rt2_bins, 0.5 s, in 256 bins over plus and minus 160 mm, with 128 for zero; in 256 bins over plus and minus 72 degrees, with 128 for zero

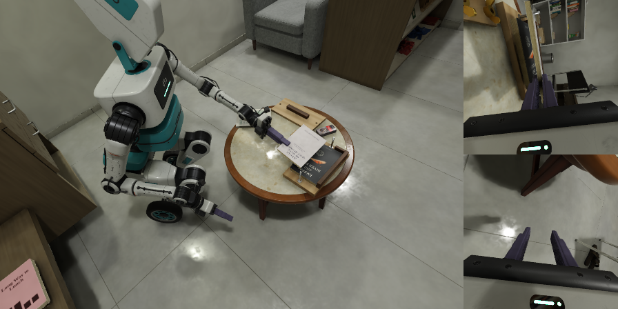R 334 -323 322, 57 0 -82, 71 -49 50, 50. L 624 -60 514, 72 -66 -20, 15 -14 98, 9. Base. Camera 539 -797 1364, -15 62 -77, 99 6 -14

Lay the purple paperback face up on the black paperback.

0 128 128 128 128 128 128 156 140 118 122 128 128 128 253 128 128 128
